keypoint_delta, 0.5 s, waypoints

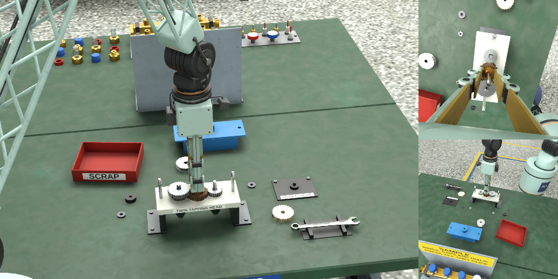R -62 1007 1300, 0 100 0, 12 0 -99, 32. Base. Camera 1137, -2 57 82, 100 3 0

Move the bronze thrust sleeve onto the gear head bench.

R500500500504499469496500532 B500500500
